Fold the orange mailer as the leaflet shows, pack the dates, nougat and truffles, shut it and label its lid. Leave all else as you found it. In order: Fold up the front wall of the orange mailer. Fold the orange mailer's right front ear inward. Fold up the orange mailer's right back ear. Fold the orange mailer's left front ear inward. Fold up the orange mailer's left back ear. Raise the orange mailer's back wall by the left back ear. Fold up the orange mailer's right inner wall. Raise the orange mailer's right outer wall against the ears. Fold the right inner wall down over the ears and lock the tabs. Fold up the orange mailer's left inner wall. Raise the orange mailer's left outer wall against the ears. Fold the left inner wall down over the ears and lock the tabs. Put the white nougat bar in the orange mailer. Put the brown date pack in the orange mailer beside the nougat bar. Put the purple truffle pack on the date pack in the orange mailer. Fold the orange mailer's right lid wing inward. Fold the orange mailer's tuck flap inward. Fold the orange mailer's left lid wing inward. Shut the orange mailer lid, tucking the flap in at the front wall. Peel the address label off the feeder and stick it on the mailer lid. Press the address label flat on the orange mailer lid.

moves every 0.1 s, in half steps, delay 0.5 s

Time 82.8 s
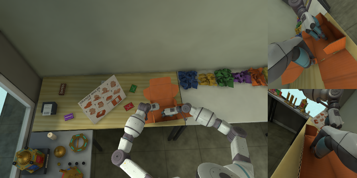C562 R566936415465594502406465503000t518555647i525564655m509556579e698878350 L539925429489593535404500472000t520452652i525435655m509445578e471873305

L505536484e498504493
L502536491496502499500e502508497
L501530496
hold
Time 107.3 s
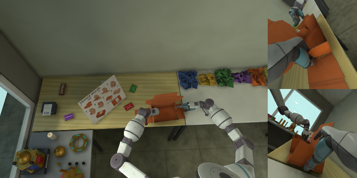C562 R608920427424565500435424500082t521486651i521623654m509554593e712888333 L539935421490594532404500471000t518453652i525437655m509444578e469876300

Rt503513503
hold
Rt503512503
Rt503512503
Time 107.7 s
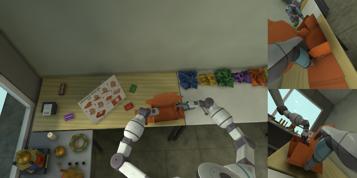C562 R606917427426567500433426500079t520489652i521623654m509554593e714886334 L539935421491594531404500471000t518453652i525437655m509444578e469876300

hold
hold
hold
R484496501500500507500
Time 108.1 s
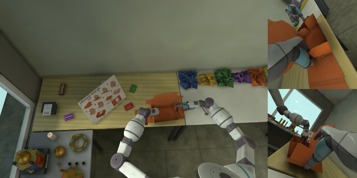C562 R606917427426567500433426500076t521492653i521623654m509554593e714886334 L539935421491594531404500471000t518453652i525437655m509444578e469876300

R480486500t503510501
R476482499499500512500
R473484500498500513500
R471488499499500512500t502508501
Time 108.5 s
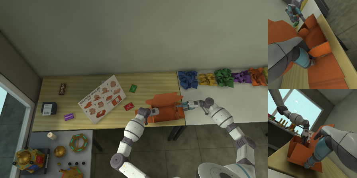C562 R606916427426567500433426500075t521493654i521623654m509554593e714885334 L539935421491594531404500471000t518453652i525437655m509444578e469876300

R467490498499500512500t502507501
R464496498t501505501
R464500498t501502501
R473506500t501498500
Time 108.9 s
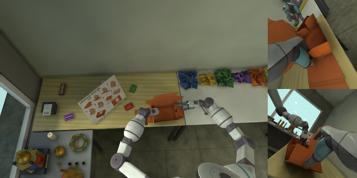C562 R604912426423564500436423501073t522495653i521623654m509554593e713886333 L539935421490594531404500471000t518453652i525437655m509444578e469876300

Rt500494500
Rt500491499
R492514501t500489498
Rt500487497
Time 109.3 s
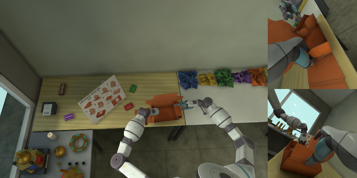C562 R599908426422562500438422501065t523503655i521623654m509554593e712887334 L539935421490594531404500471000t518453652i525437655m509444577e469876300

R487516500500500507500t500486497e488512496
R484518501500500513500t500486497
R486526502499500514500t500486497
R489534502499500514500t500486497e465542484
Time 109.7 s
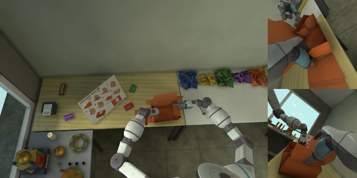C562 R598907426421562500438421501066t522502655i521623654m509554593e711887334 L539935421490594531404500471000t518453652i525437655m509444578e469876300

R489536502t500485496
Rt499482495
Rt500479494
Rt499476494
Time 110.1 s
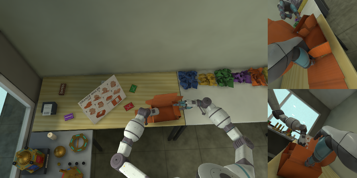C562 R597906425419559500441419500069t522499654i521623654m509554593e710888334 L539935421490594532404500471000t518453652i525437655m509444578e469876300

R486530502t499475494
R499522504499500502500t499474493
R514518508499500492500t499472492
R526524509499498494500t500475492
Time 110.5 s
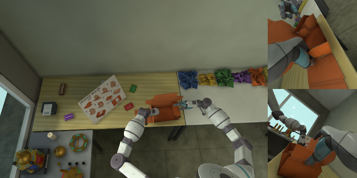C562 R598907425418558501442418500066t522502654i521623654m509554593e709890333 L539935421490594532404500471000t518453652i525437655m509444578e469876300

R532524511500498500500t502491497
R538526509500500500500t502501501
R540526510500500497500t501511504
R537532507t500517506e510494497
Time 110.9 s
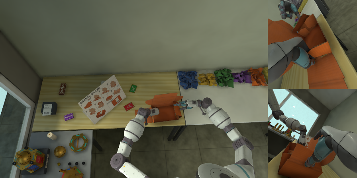C562 R600908426422562500438422501086t519482650i521623654m509554593e712888333 L539935421491594532404500471000t518453652i525437655m509444577e469876300

R531536508500500497500t500516505
R525544506
R518544506
R508534503
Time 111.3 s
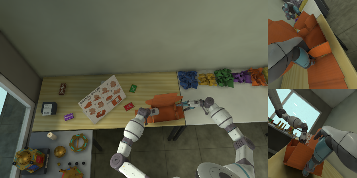C562 R607912427423563500437423500092t522476648i521623654m509554593e713888332 L539935421490594532404500471000t518453652i525437655m509444578e469876300

hold
hold
hold
R482502501t499499500
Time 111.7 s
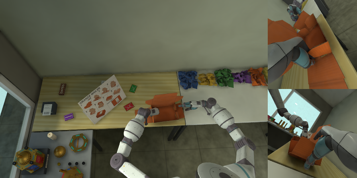C562 R613920428423564500436423500076t522492653i521623654m509554593e713888331 L539935421491594532404500471000t518453652i525437655m509444578e469876300

R462498497t499500500
R454492495
R460486497e499498504
R464476498498502499500e504490508
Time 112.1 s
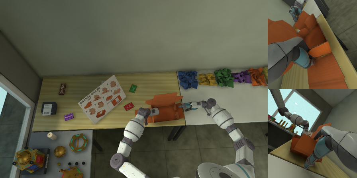C562 R613921428423564500436423500075t522493654i521623654m509554593e713889331 L539935421491594532404500471000t518453652i525437655m509444578e469876300

R467474498498500496500t501499500i500498501
R468480499500500493500t501505501i500493502m500500499
R473494500500500490500t501512502i501486502m500500496
R476498499500500490500t501522503i501478502
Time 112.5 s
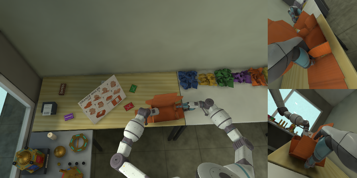C562 R605918427424564500436424500075t521493653i521623654m509554593e711889332 L539935421491594532404500471000t518453652i525437655m509444578e469876300

R476498499500500490500t501522502i501479501m500500496
R476500499499500492500t500522501i501482500m500500496
R477502500499500492500t500512501i500494500m500500496
R477504500499500492500t500493498i499510498m500500505
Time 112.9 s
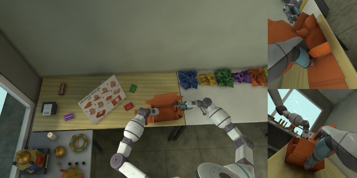C562 R599914426427568500432427500069t521496654i522616656m509554592e712887334 L539935421491594532404500471000t518453652i525437655m509444577e469876300

R477506500499500492500t500496496i498515497m500500507
R482506501499500494500t501495495i499516497
R489506502498500496500t501498497i499510499
R494506501500500497500i500505500
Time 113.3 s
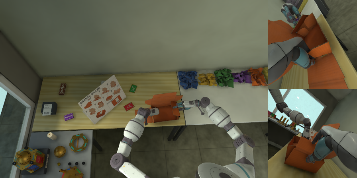C562 R595913425432573500427432500040t521513656i523593657m509554586e712884337 L539935421491594531404501471000t519453652i525437655m509444578e469876300

Rt502500500
R498504503t502502500
Rt502503500
Rt501502501i500497500
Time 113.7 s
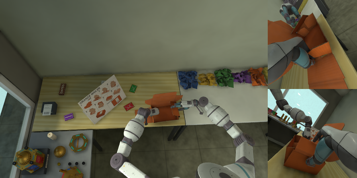C562 R592914425436577500423436501059t520503651i521611654m509554593e711883339 L539935421491594531404500471000t519453652i525437655m509444578e469876300

R499506502t501502502i500493500
R499508502498500499500
R499510504i500494500
R499510504500498497500t501507501
Rt501509501i501495501m500500498
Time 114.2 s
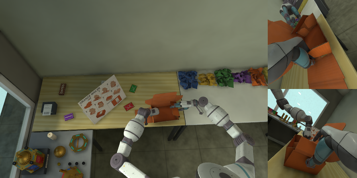C562 R592914425436577500423436500060t521503651i521612654m509554593e711882339 L539935421491594531404500471000t519453652i525437655m509444578e469876300

R500510503500500497500t501509500i501494500m500500497
R500512503500500497500m500500497
R499512504500498497500t500507500m500500498
R498512503499498494500i500496500e503488510
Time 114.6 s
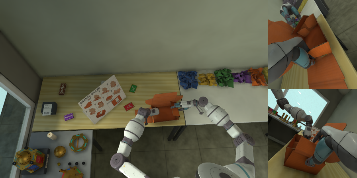C562 R593915425437578500422437500057t521502653i521604654m509554593e711882339 L539935421490594531404500471000t518453652i525437655m509443578e469876300

R498512503500500490500t500505501m500500499
R498514503500500487500
R498516503498500489500t500507500i500493500
R498516503498500489500
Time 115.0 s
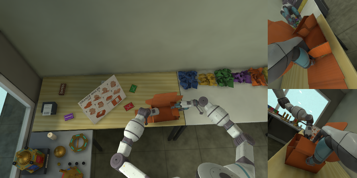C562 R593916425439579500421439500051t521507653i522602654m509554590e711882339 L539935421490594531404500471000t518453652i525437655m509443578e469876300

R499516502500500487500
R498514503t501505500
R499514504i501491500
hold
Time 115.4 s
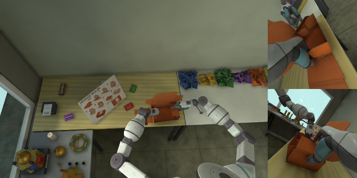C562 R593917425444583500417444499049t521510654i521603654m509554589e713878342 L539935421490594531404500471000t518453652i525437655m509443578e469876300

hold
hold
L497522500
L497516500
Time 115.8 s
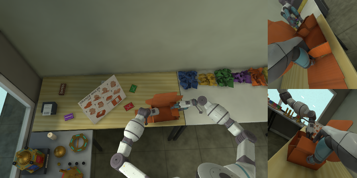C562 R593917425447585500415447499046t521512653i521604654m509554589e713877343 L539935421490594531404500471000t518453652i525437655m509443578e469876300

L500510500
L500504500t505478492i504522490
Rt500504500i501490500 L500504500t501492498i501508498
Rt500505500i501489500m500500499 Lt500501500i499500500
Rt500506500i501488500 Li499500500
Rt500507500i501487500m500500498 Li500499500m500499500
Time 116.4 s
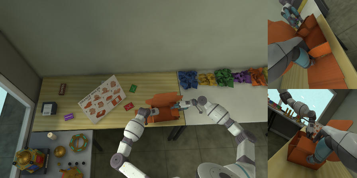C562 R593918425447585500415447499045t521513653i521603654m509554589e713877343 L539935421490595531404500471000t518453652i525437655m509443578e469876300

Ri501486499 Lt500500499
Rt500508500i501485499 Lt501502500i500497500
Rt500509500i501484499m500500499 Lt502506500i499489500m500501504
Rt500511499i501483499m500500499 Lt503510500i497480499m500502508
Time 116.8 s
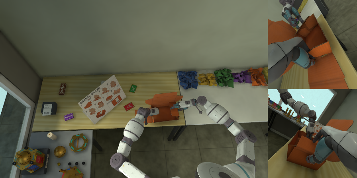C562 R593918425448585500415448499045t522514653i521604655m509554588e713877343 L539934421491595531404500471000t518455653i525436655m509444578e469876300

Rt500512499m500500498 Lt503509500i497480500
Rt501513499i502481498 Li499492500m500501512
Lt501501500i500501500m500499507
Rt501514499i502479498m500500499 Lt501498500m500500503
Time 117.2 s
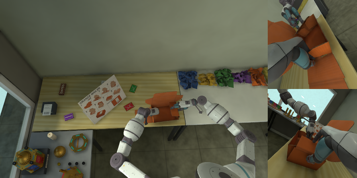C562 R593917425448585500415448499045t522514653i522603655m509554587e713876343 L539935421491595530404500471000t518458653i525437655m509443578e469876300

Rt500515499i502478498 Lt500496500i500503500m500500502
Rt500516498i502477497m500500499
Rt500517498i502476497 Lt500497500
Rt501519498i502475497m500501499
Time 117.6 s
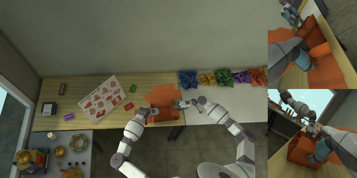C562 R593918425448585500415448499044t522514653i522603655m509554585e713876343 L539935421491595530404500471015t521467653i523418655m509446590e469876300

Lt500498500i500504499m500500499
Rt501521498i503473497m500500498 Lt500495499i501507498m500501496
Lt500497499i500504499
Rt501522497i503471496 Lt500501501i500496501m500500501
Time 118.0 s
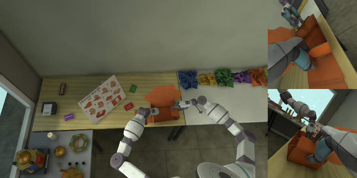C562 R593918425448585500415448499044t522515653i522603655m509554584e713876343 L539935421491595530404500471010t521464653i523422655m509445593e469876300

Rt501523497i503470495m500501499
L500496500t500502501i499495501m500500503
Rt501525497i503468495m500501499 L500464500
L501428498
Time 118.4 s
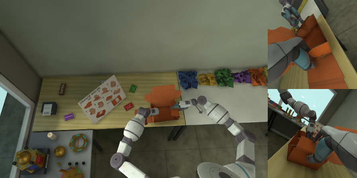C562 R593918425448585500415448499044t522515653i522603655m509555582e713876343 L539935421491595530404500471004t522460652i524427654m509446591e469876300

Rt502527496i504467494m500500499 L499408494498498499500
L497418488497498498500
Rt502529496i504465494m500500498 L489442492493490490500
L481474496487482480500
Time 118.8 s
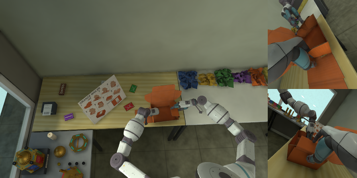C562 R593918425448586500414448499044t522515653i522603655m509556581e713876343 L539934421491595530404500471008t521462654i524422655m509446593e468875300

L474494498484478475500
L471496499484476475500
L472498497484476475500
L475498496484476475500
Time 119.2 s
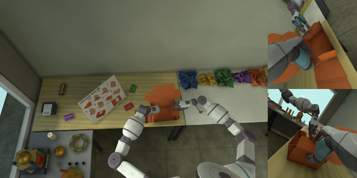C562 R593918425448586500414448499043t522515653i522602655m509556580e713876343 L539916419492595529405501470008t521462653i523421655m509446593e464870300

L475498496484476475500e488502479
L472498497485478476500
L470496497485478476500
L472500497485476476500
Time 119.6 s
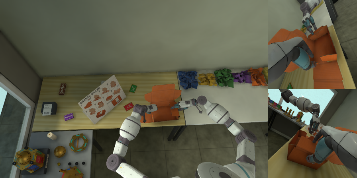C562 R594918425449586500414449499043t522515653i521602655m509556579e713876343 L534914418504598518412512454008t521462653i523421655m509446593e462871296

L477502498485476476500
L480504497485476476500
L484510498485478476500
L486514499485478476500
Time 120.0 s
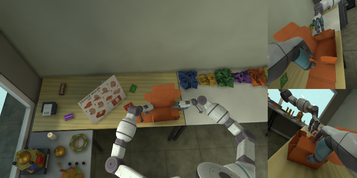C562 R594918425449586500414449499043t522515653i521602655m509556579e713876343 L529913416519598508424520439008t521462653i523421655m509446593e460871292

L487514500484476475500
L488514499484476475500
L488514499485476476500
L490516497485476476500
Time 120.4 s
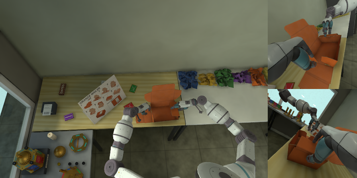C562 R594918425449586500414449499043t522515653i521601655m509556579e713876343 L525913415535594502439525424008t521462653i523421655m509446593e459874288

L490516500485476476500
L490516500485478476500
L490516500485478476500e498510479
L490516497485476476500e496508475
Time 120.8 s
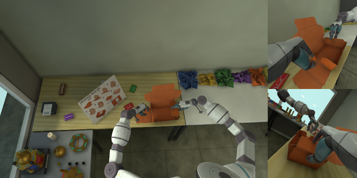C562 R594918425449586500414449499043t522515653i521601655m509556579e713876343 L523915415551586499458524413008t521462653i523421655m509446593e460877283

L488514496485476476500e498510473
L490516497486476475500e499514474
L488516499485476476500e501512476
L490518497485476476500e501512476
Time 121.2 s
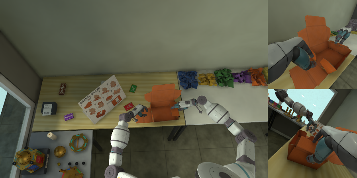C562 R594918425449586500414449499043t522515653i521601655m509556579e713876343 L522917415565576500476520405008t521462653i523421655m509446593e460880279

L490512497485476476500
L492518494485478476500
Rt500529495 L494508498491486486500
hold
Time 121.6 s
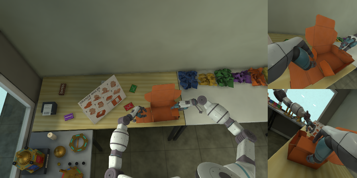C562 R594918425449586500414449499043t522515653i521601655m509556579e713876343 L520920414577563504496512401008t521462653i523421655m509446593e459882274

hold
L502502501
hold
hold
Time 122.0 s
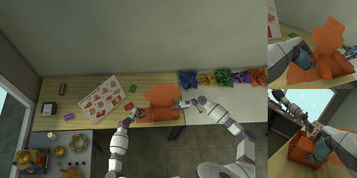C562 R594918425449586500414449499043t522515653i521601655m509556579e713876343 L518922414586550511513500401008t521462653i523421655m509446593e459884269

hold
hold
L502500501
hold
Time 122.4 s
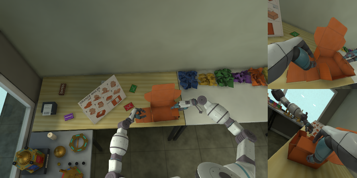C562 R594918425449586500414449500042t522516653i521601655m509556579e713876343 L518922414586550512514499401008t521462653i523421655m509446593e459884269

hold
L500502500
Rt500521497i504473495
Rt499516498i503478497
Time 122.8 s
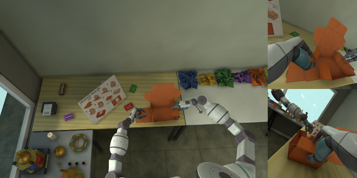C562 R594918425449586500414449500042t522516653i521601655m509556579e713876343 L518922414586550512514500401008t521462653i523421655m509446593e459884270

Rt498512499i502482498
Rt498510500i502485499
Rt498508500i501487499
Rt499507500i502489499
Rt499506500i502490499
hold
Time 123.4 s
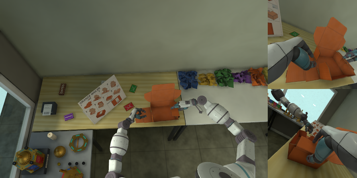C562 R594918425449586500414449500043t522515653i521601655m509556579e713876343 L519922414586550512514500401008t521462653i523421655m509446593e459884270

Rt498505500 Lt500501500i500498500
Ri501490500 Lt499516503i499482501m499500508
Lt499543500i498450494m497474536
Lt499566487i503432482m496428546
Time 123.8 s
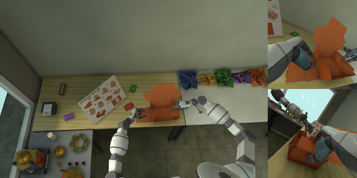C562 R593918425449586500414449500044t522514653i521601655m509556579e713876343 L519922414586550512514500401008t521462653i523421655m509446593e459884270

Lt498560480i505444479m497404528
Lt499540479i507471484m500421502
Lt501519485i505485489
Lm501485494
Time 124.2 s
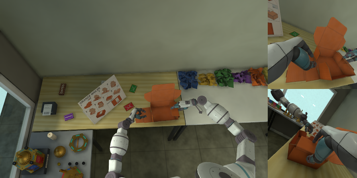C562 R593918425448586500414448500045t521514653i521602655m509556579e713876343 L519922414586550512514500401022t521471655i523411656m508446598e459884270

Lt502503496
Lt501502498
Rt500505500i501491499 L506508502
L523528510504502501500
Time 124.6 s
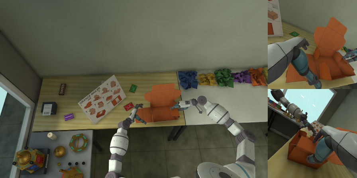C562 R593918425448586500414448500044t521514653i521602655m509556579e713876343 L519922414586550512514500401119t519539636i528347635m505349635e459884270

Rt500504500 L538544516507504500500
Rm500500501 L547550520507504500500
Ri501491500 L547544517507502500500
L549538511
